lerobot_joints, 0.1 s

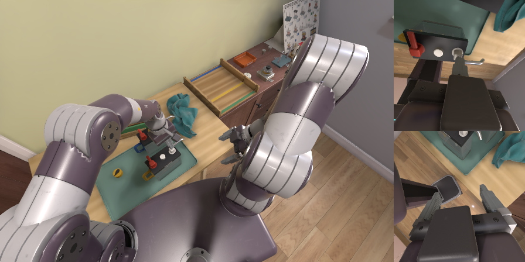R joints 50 -1 40 129 48 42 -165, 239 -233 1131, 20 54 -82, 94 -35 0, 94. L joints -31 7 60 73 -164 -42 -142, 356 -40 1095, -11 -15 -98, 35 -93 10, 0. Torso joints 890. Base. Camera -1 -25 1751, 49 -19 -85, -36 -93 0
{"right_j1.pos": 49.9, "right_j2.pos": -0.6, "right_j3.pos": 40.4, "right_j4.pos": 128.8, "right_j5.pos": 48.4, "right_j6.pos": 41.7, "right_j7.pos": -164.8, "right_grip.pos": 100, "left_j1.pos": -30.9, "left_j2.pos": 7.5, "left_j3.pos": 59.6, "left_j4.pos": 73.4, "left_j5.pos": -163.6, "left_j6.pos": -41.9, "left_j7.pos": -141.6, "left_grip.pos": 0, "t1.pos": 890.0, "forward.pos": 0.0, "left.pos": 0.0, "turn_left.pos": 0.0}

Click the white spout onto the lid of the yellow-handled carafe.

{"right_j1.pos": 49.5, "right_j2.pos": -0.5, "right_j3.pos": 39.9, "right_j4.pos": 128.6, "right_j5.pos": 48.2, "right_j6.pos": 41.9, "right_j7.pos": -164.0, "right_grip.pos": 100, "left_j1.pos": -31.3, "left_j2.pos": 10.3, "left_j3.pos": 60.2, "left_j4.pos": 72.3, "left_j5.pos": -164.6, "left_j6.pos": -40.7, "left_j7.pos": -140.7, "left_grip.pos": 0, "t1.pos": 888.4, "forward.pos": -0.2, "left.pos": 0.1, "turn_left.pos": 0.0}
